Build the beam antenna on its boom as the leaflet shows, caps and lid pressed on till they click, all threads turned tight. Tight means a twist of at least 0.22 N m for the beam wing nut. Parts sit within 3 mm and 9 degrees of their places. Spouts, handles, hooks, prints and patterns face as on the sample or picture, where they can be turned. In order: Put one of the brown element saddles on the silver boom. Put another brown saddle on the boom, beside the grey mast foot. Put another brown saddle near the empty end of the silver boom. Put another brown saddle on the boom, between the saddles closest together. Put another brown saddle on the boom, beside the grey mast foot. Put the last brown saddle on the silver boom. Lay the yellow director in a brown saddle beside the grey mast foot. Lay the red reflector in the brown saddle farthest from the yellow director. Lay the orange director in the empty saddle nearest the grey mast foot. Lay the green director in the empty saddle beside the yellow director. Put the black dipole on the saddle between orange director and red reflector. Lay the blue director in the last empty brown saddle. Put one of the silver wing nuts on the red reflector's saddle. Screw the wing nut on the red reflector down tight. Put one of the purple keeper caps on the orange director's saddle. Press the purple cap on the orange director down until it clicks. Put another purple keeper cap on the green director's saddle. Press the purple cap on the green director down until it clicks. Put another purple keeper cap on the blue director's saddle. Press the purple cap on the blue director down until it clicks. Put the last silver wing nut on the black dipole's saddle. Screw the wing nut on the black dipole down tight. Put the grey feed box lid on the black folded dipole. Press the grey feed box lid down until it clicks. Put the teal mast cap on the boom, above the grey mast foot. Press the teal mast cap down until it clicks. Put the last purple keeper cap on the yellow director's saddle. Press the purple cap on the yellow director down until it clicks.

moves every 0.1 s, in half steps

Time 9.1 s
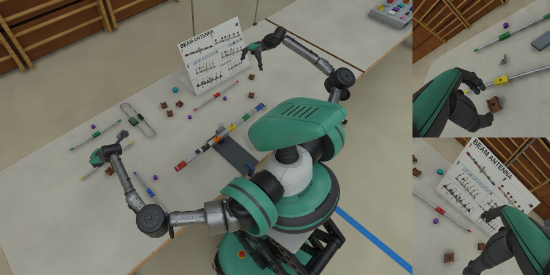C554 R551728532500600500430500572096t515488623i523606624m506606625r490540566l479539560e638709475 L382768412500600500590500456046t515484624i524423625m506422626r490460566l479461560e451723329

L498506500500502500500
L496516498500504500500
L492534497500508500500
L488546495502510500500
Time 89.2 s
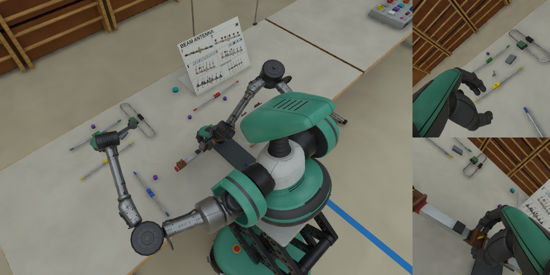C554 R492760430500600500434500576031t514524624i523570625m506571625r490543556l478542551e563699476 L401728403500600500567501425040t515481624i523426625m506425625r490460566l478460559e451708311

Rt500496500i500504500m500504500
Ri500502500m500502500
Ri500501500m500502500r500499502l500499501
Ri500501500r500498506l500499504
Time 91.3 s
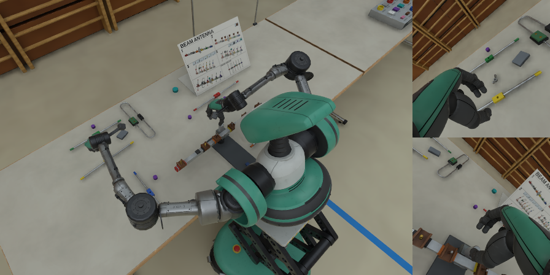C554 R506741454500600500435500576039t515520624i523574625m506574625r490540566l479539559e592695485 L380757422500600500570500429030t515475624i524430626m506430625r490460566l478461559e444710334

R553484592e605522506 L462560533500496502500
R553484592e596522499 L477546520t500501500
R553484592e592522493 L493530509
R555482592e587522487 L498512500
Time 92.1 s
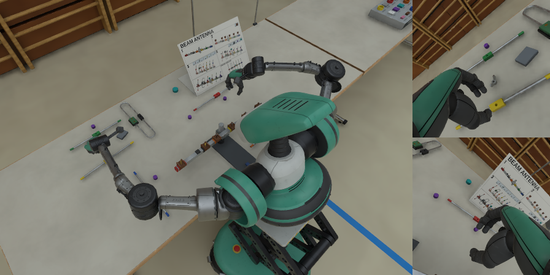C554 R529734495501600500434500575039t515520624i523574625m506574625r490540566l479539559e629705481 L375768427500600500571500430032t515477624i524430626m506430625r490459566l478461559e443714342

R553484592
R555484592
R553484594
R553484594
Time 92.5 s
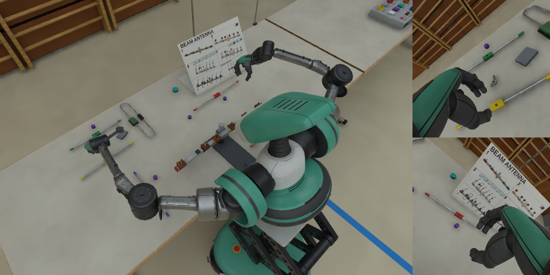C554 R540731515501600500434501575039t515520624i523574625m506574625r490540566l479539559e636708478 L375768427500600500571500430032t515477624i524430626m506430625r490459566l478461559e443714342

R553484594502498502500
R551484588
R546486581e500496502
R533488560e496494502
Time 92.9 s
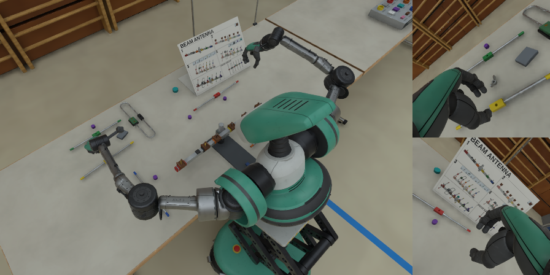C554 R551728534500600500433500574039t515520624i523574625m506574625r490540566l479539559e638708477 L375768427500600500571500430032t515477624i524430626m506430625r490459566l478461559e443714342

R519492537e496494504
R509496515
hold
hold
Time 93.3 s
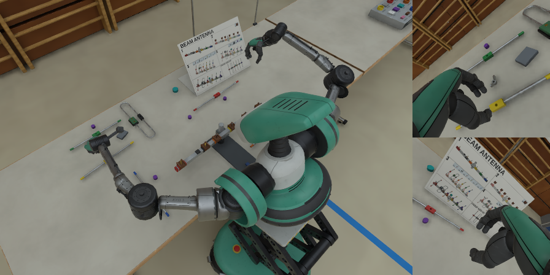C554 R554727539500600500433500574039t515520624i523574625m506574625r490540566l479539559e637708478 L375768427500600500571500430032t515477624i524430626m506430625r490459566l478461559e443714342

hold
hold
L500508500
L500520500
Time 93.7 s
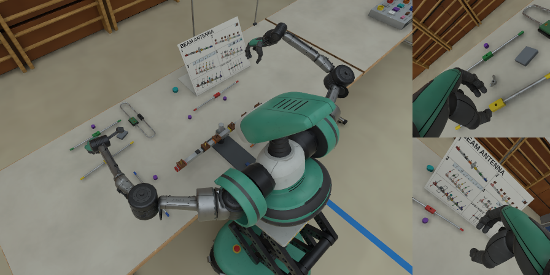C554 R554727539500600501433500575039t515520624i523574625m506574625r490540566l479539559e637708478 L375769427500600500571500430032t515477624i524430626m506430625r490459566l478461559e443714342

L498538502
L496550502
L498550500500502500500
L500540500t500498500i500503500m500503500
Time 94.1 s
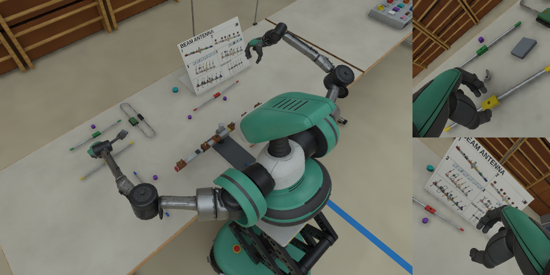C554 R554727539500600501433500575039t515520624i523574625m506574625r490540566l479539559e637708478 L374779427500600500571500429032t515477624i524430626m506430625r490459566l478461559e443718344

L500528500t500497500i500502500m500501500
L500520500t501490498i499505499m500504499r500500498l501500498
L500510500t500499500i500502500m500501500r500501500l501500500
Lt500494499i500504499m500504499r500500499l500500499
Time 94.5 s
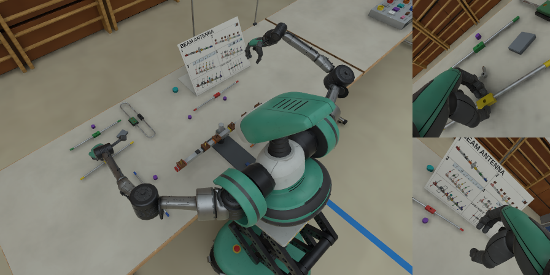C554 R554727539500600501433500575039t515520624i523574625m506574625r490540566l479539559e637708478 L374783427500600500571500429023t515471623i523434625m506433625r490460565l479461559e444720345

Lt499504501i501498500m500500501r500500501l500500501
Lt500501501i500502501m500501501
Lt500499501i500503501m500504501
Lt500496500i500505500m500505500
Lt500495500i500507499m500506499
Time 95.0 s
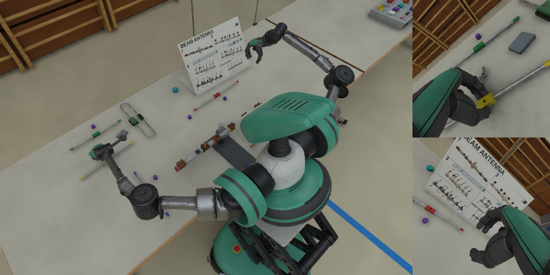C554 R554727539500600501433500575039t515520624i523574625m506574625r490540566l479539559e637708478 L374783427500600500571500429018t515470624i524437626m506437626r490460566l479461559e444720345

Lt500495500i500506500m500506500
Lt500499500i500501500m500501500
Lt501491497i499503498m500503498r500500499l500500499
Lt502483494i498506497m499506496r500500497l500500497
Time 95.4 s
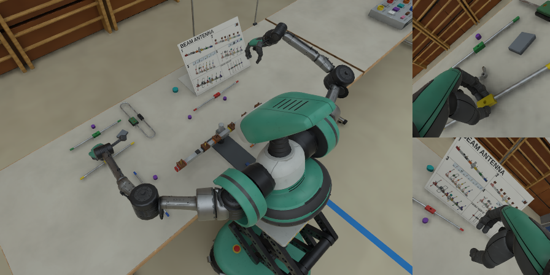C554 R554727539500600501433500575039t515520624i523574625m506574625r490540566l479539559e637708478 L374783427500600500571500429015t515469625i524440626m506439626r490460566l479461559e444720345

Lt502479493i498509497m499509496l501500497
Lt502481494i498510497r500500497
Li499511496m500510496r500500497l501499498
Ll501499498
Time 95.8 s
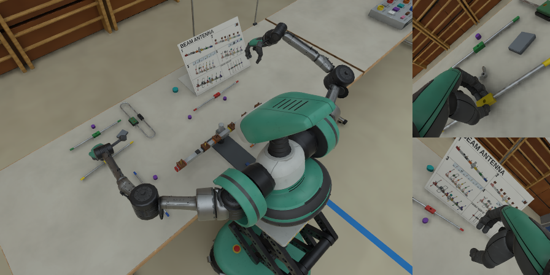C554 R554727539500600501433500575039t515520624i523574625m506574625r490540566l479539559e637708478 L374783427500600500571500429013t515467624i523439625m506439625r490460562l479461556e444720345

Lm500509496r500500497l500500498
L500496500t501481493i498510497r500500497l500500498
L502486500
L506470502r500499497l500499498
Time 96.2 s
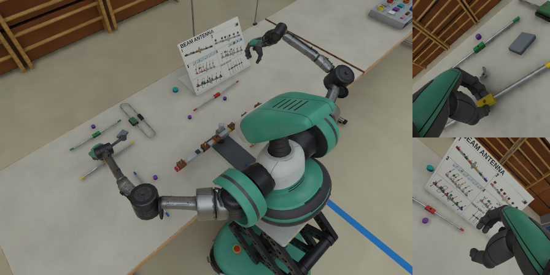C554 R554727539500600501433500575039t515520624i523574625m506574625r490540566l479539559e637708478 L375782427500600500571500429013t515467624i524440625m507440625r490460559l479460553e444719344

L526456504500508500500
L551450508500514500500e499476466
L577454516500522500500r499499499l500499499e503474458
L596462521500528498500e503482462
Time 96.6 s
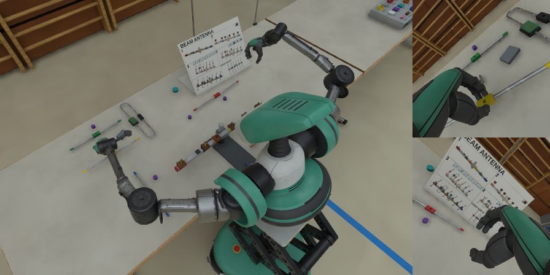C554 R554727539500600501433500575039t515520624i523574625m506574625r490540566l479539559e637708478 L384772429499600500563501423013t515467624i524440625m507440625r490459557l479459552e444715338

L604468522500530498500e503488466
L606468522500530500500t502481493r500498499e504492470
L606470522500532498500e502494480
L604468524500532498500e503490486
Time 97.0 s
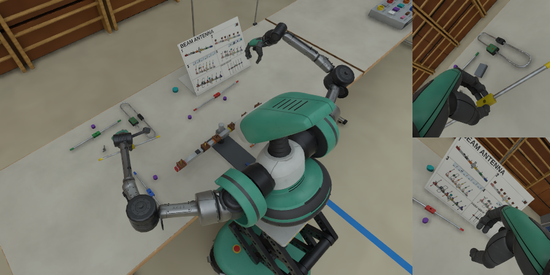C554 R554727539500600501433500575039t515520624i523574625m506574625r490540566l479539559e637708478 L407766434499600500545501411013t515467624i524440626m507440625r490457556l478458551e444713331

L606468522500530498500e502488494
L606468522500530498500
L606468522500532498500
L606468522500532498500
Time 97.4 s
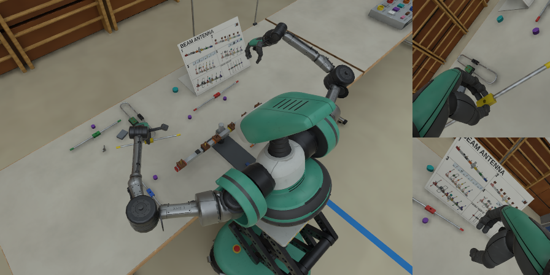C554 R554727539500600501433500575039t515520624i523574625m506574625r490540566l479539559e637708478 L429759439499600500523500403013t515467624i524440626m507440625r490457556l478458551e444711331

L604468522500530498500
L604468522500530500500e498486524
L604468522500530500500e498484528
L604468522500530498500e498486532
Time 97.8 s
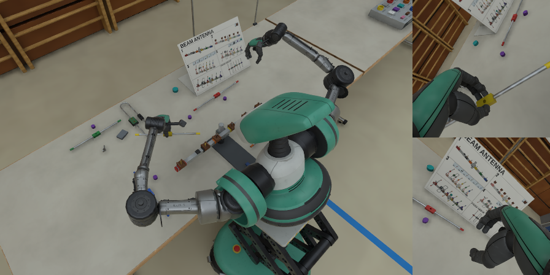C554 R554727539501600500433500575039t515520624i523574625m506574625r490540566l479539559e637708478 L452753444499600500501500400013t515467624i524440626m507440625r490457556l478458551e444708335

L604466522500530498500e501480538
L606468522500532500500
L604468522500532500500
L604470520500530498500
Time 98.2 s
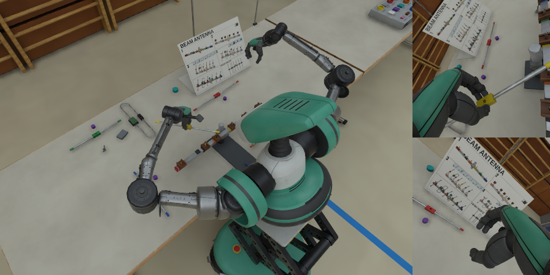C554 R554727539500600501433500575039t515520624i523574625m506574625r490540566l479539559e638707477 L474746448499600500478500403013t515467624i524440626m507440625r490457556l478458551e444705344

L602468522500530498500
L604468522500530500500e511478561
L604468522502530500500e515476563
L604468522502530498500e519482567
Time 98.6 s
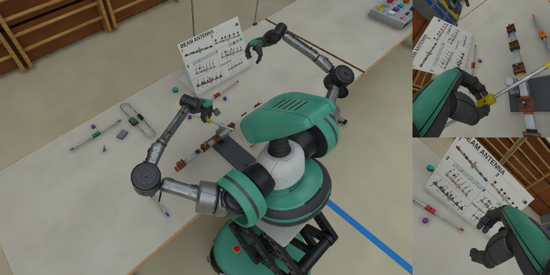C554 R554727539501600500433500575039t515520624i523574625m506574625r490540566l479539559e637708478 L497739453499600500457500410013t515467624i524440626m507440625r490457556l478458551e447701357

L604466522500530498500e525478570
L602472520500530500500
L590484519502528500500
L571504515500526498500
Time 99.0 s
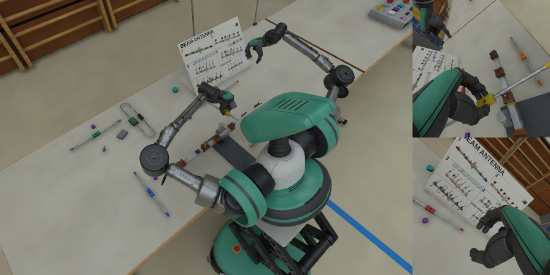C554 R554727539500600501433500575039t515520624i523574625m506574625r490540566l479539559e637708478 L518734458499600500438500422013t515467624i524440626m507440625r490457556l478458551e452697372

L543536509500526498500
L516562503500524500500
L502560500502514500500e496530504
L500540500e496516498
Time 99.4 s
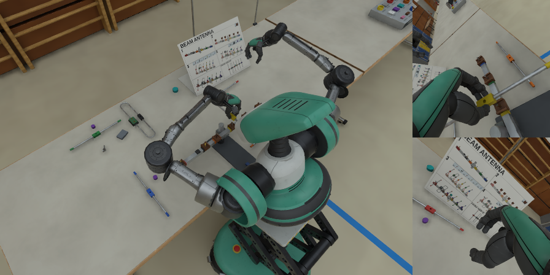C554 R554727539501600501433500575039t515520624i523574625m506574625r490540566l479539559e637708478 L524744459500600500426500433013t515467624i524440626m507440625r490457556l478458551e454704378

L500518498500502500500e498506498
hold
L500498500500500500500
hold
L500500498
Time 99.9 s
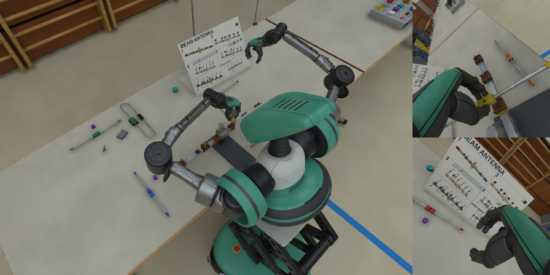C554 R554727539500600501433500575039t515520624i523574625m506574625r490540566l479539559e637708478 L524746459500600500426500433013t515467624i524440626m507440625r490457556l478458551e454704378

L502506494500498500500
L505512492
L504520494500498500500
L502524498
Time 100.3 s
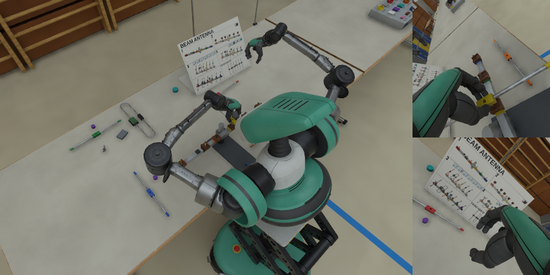C554 R554727539500600501433500575039t515520624i523574625m506574625r490540566l479539559e637708478 L524749458500600500426500432013t515467624i524440626m507440625r490457556l478458551e453705377

L500524500
L500518500
L500510498
hold
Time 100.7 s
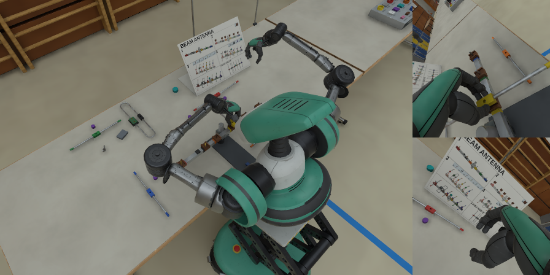C554 R554727539500600501433500575039t515520624i523574625m506574625r490540566l479539559e637708478 L524753458500600500426500432013t515467624i524440626m507440625r490457556l478458551e453707377

hold
hold
L500502502
L502506502
L502510502
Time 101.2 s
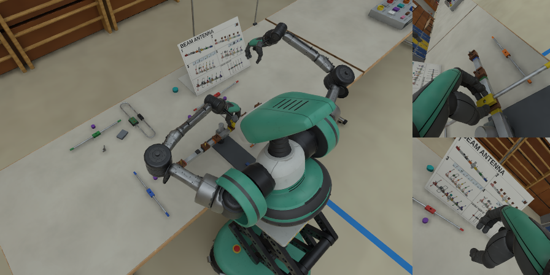C554 R554727539500600501433500575039t515520624i523574625m506574625r490540566l479539559e637708478 L524754458500600500427500432013t515468624i524440625m507440625r490457556l478458551e453708377

L502510500
L498506496
L494504494
L500502500
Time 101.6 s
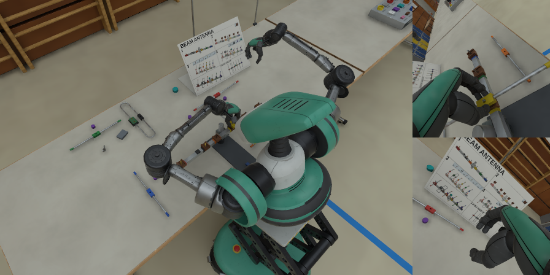C554 R554727539500600501433500575039t515520624i523574625m506574625r490540566l479539559e637708478 L524756458500600500426500432013t515467624i524440626m507439625r490457556l478458551e452708377

L506502506
L504502504
L498502498t502485496i499507498m499506498
Lt501495499i500502500m500502500
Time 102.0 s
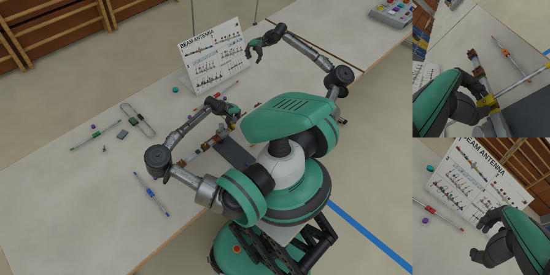C554 R554727539500600501433500575039t515520624i523574625m506574625r490540566l479539559e637708478 L524756458500600500427500432013t515468624i524440626m506440625r490457556l478458551e453709377

Lt500501500i500499500m500499500
Li500498500m500498500
Lt500501500i500497500m500498500
Lt500501500i500497500m500497500
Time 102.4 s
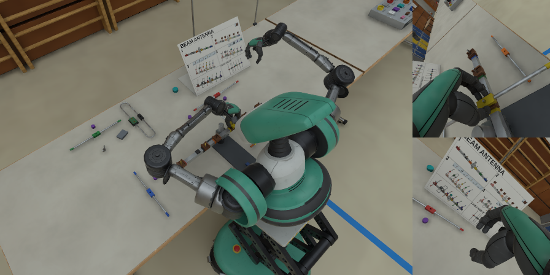C554 R554727539500600501433500575039t515520624i523574625m506574625r490540566l479539559e637708478 L524756458500600500426500432017t515470624i524438626m506438625r490457556l478458551e453709377

Lt500505500i500493500m500493500r500501501l500501501
Lt500505500m500492500r500500503l501502503
Lt500503500m500492500r500501504l501502505
Li500499500m500498500r500503505l500500504
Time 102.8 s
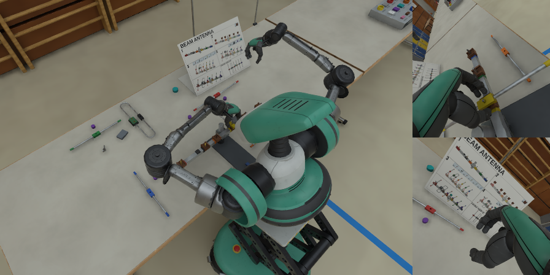C554 R554727539500600501433500575039t515520624i523574625m506574625r490540566l479539559e637708478 L524756458500600500426500432029t515475624i524431626m506430625r490458560l479461555e453709377

Lm500501500r500502506l500500503
Lr500500503
Lr500499503l500500502
Lr500500502
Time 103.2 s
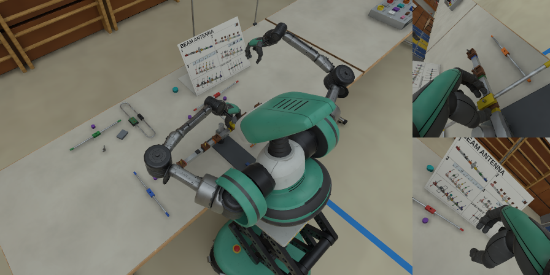C554 R554727539500600501433500575039t515520624i523574625m506574625r490540566l479539559e637708478 L524756458500600500426500432028t515475624i524432626m506431625r490459564l478460558e453709377

Ll500500502
hold
hold
Lr500500501
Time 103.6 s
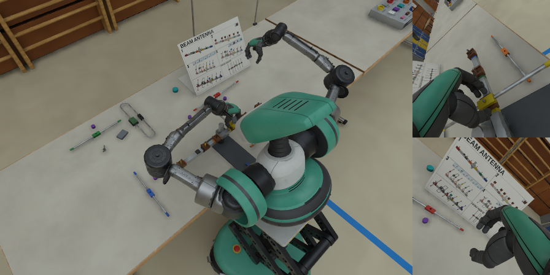C554 R554727539500600501433500575039t515520624i523574625m506574625r490540566l479539559e637708478 L524756458500600500426500432028t515475624i524432626m506431625r490459566l478460559e453709377

Ll501501501
hold
hold
hold
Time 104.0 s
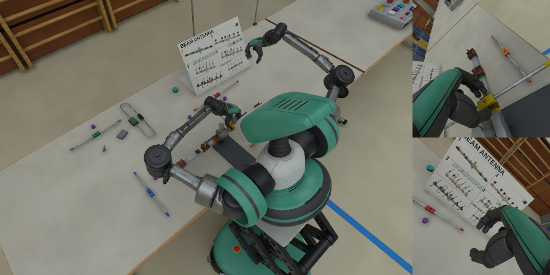C554 R554727539500600501433500575039t515520624i523574625m506574625r490540566l479539559e637708478 L524756458500600500426500432028t515475624i524432626m506431625r490459566l479461560e453709377

hold
R490508499t500501500m500499500 L500486500
R476518496m501500500 L500468500e502482500
R455536493t500506500i500498500m500498500r500500499 L500444500500494500500e502468496
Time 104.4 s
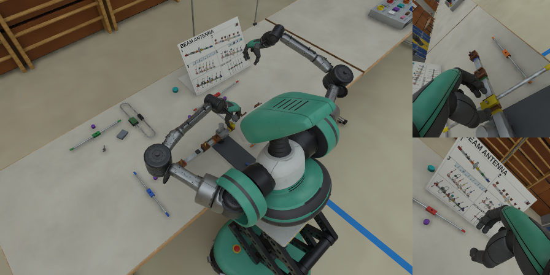C554 R551730539500600500433500575038t515521624i523574625m506574625r490540566l479539559e636708478 L524752458500600500427500432028t515475624i524432626m506431625r490459566l479461560e453707377

R437552491t500501500i500499500r500500501 L498428498500490500500e501462492
R425562490t500501500m500499500 L479438490500484500500e494468476
R419566488t500507499i500496500m500496499r500500499l500500499 L456460479500478500500e483480455
R417568486500500500500t500499500i500500501m500501500r500501500l500500501 L429478467500472500500e473490432
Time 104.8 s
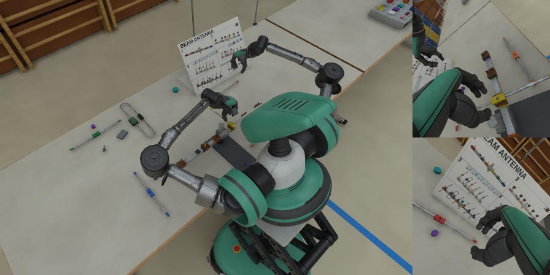C554 R534743537501600500433500574030t515526624i523571625m506571624r490540565l479539559e628708482 L518740455500600501437500422028t515475624i524432626m506431625r490459566l479461560e451701372

R417570486t500505499i500498500m500497500r500500499l500500499 L413486459500468500500e472494418
R417568488t500497501m500500501r500500501l500500501 L404490455500466500500e473498406
R419566488 L402488455500466500500e481500409
R425566490500498500500 L402490455498466500500
